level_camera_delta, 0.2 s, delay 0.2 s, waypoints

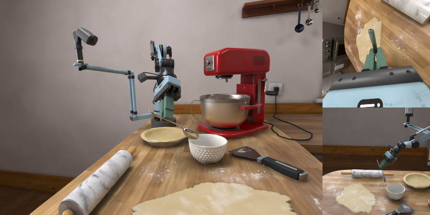R 11 117 523, -6 76 -65, -51 53 67, 9. Camera 299, -1 16 99, 100 5 0

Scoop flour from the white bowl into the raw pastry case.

R544486542474488521491
